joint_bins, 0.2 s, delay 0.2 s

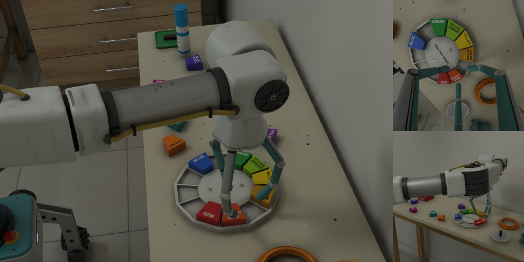R joints 114 62 -108 71 -82 86 -105, 627 -451 834, 1 0 -100, 39 -92 0, 53, tips 0 -33 199, 28 16 199, -29 17 199. Torso joints 220. Camera 459 -1030 1513, 13 75 -65, 97 -22 -6

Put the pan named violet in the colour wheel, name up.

122 106 132 117 131 127 142 79 128 128 128 129 129 128 128 128 128 128
